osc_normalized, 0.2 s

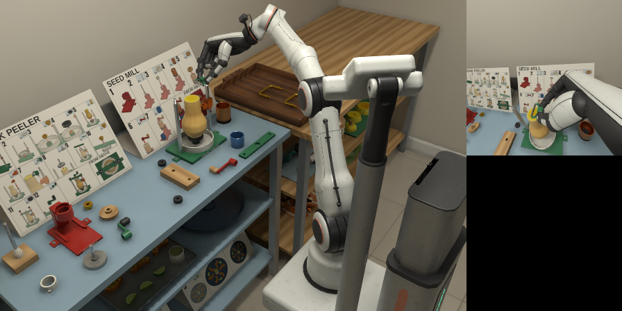R 688 -163 266, 5 69 -72, 100 -7 0, 2, tips 20 50 176, 23 82 178, 9 64 89, -14 60 80, -31 59 73. Base. Camera -325 853 985, 53 -60 -59, -77 -64 -4

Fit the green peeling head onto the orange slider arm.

[0.071, -0.075, -0.076, 0.000, 0.000, 0.000, 0.99, 0.000, 0.000, 0.000, 0.000, 0.000, 0.000, 0.000, 0.000, 0.000, 0.000, 0.000, 0.000, 0.000, 0.000, 0.000, 0.000, 0.000, 0.000]
